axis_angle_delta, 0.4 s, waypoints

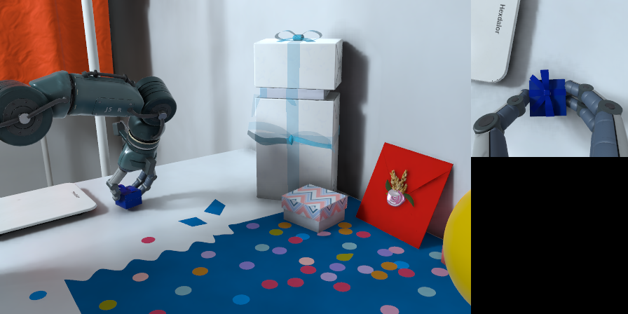R 492 292 36, -13 47 -88, 97 26 0, 35, tips 0 -27 123, 10 22 123, -10 22 123. Camera 201 -658 424, 47 82 -32, 86 -50 -3

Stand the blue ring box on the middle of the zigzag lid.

position: 2.5 -2.5 5.4; rotation: -0.02 0.00 -1.00 9.3; gripper: 2.0; thumb: 0.0 0.7 -0.2; index: 0.0 -0.5 -0.1; middle: 0.0 -0.5 -0.1
